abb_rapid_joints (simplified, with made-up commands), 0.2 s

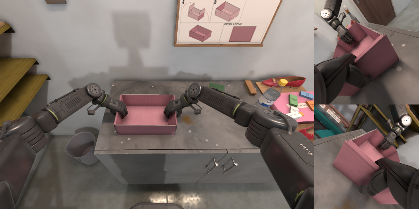R joints 60 22 -83 55 107 -55 -75, 555 -68 836, 0 0 -100, -3 100 0, 32, tips 12 18 105, 17 63 105, 3 63 105, -10 62 102, -23 64 92. L joints 53 36 -69 57 105 -62 -84, 549 208 832, 2 1 -100, -4 100 1, 5, tips 13 -32 103, 17 -49 105, 4 -51 104, -10 -50 103, -23 -54 91. Torso joints 802. Base. Head 2 51. Camera 129 3 1466, 62 2 -78, 3 -100 0
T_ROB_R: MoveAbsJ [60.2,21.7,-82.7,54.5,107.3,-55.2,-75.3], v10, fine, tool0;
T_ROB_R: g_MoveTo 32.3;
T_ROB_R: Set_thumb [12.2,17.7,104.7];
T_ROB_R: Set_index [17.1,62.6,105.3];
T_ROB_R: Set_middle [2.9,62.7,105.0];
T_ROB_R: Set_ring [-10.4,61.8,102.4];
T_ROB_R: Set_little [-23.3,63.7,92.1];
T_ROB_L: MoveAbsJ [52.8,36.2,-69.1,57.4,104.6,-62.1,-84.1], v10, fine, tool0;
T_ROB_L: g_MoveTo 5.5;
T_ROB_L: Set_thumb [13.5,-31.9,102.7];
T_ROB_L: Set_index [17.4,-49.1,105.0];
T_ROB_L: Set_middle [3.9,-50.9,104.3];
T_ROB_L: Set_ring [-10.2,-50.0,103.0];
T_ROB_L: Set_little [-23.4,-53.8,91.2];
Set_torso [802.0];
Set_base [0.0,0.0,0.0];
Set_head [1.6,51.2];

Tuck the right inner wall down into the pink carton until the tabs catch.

T_ROB_R: MoveAbsJ [60.9,21.4,-84.3,54.8,105.3,-55.1,-73.1], v40, fine, tool0;
T_ROB_R: g_MoveTo 27.7;
T_ROB_R: Set_thumb [12.2,23.0,104.7];
T_ROB_R: Set_index [17.9,62.1,105.4];
T_ROB_R: Set_middle [3.5,62.2,105.0];
T_ROB_R: Set_ring [-10.4,58.6,102.3];
T_ROB_R: Set_little [-22.8,60.8,92.1];
T_ROB_L: MoveAbsJ [52.5,35.9,-69.1,56.8,104.7,-62.0,-84.6], v20, fine, tool0;
T_ROB_L: g_MoveTo 0.0;
T_ROB_L: Set_thumb [14.7,-42.0,99.5];
T_ROB_L: Set_index [17.0,-42.6,102.8];
T_ROB_L: Set_middle [3.9,-49.8,103.4];
T_ROB_L: Set_ring [-9.8,-45.9,101.7];
T_ROB_L: Set_little [-23.4,-53.9,91.2];
Set_base [-0.1,-0.1,0.0];
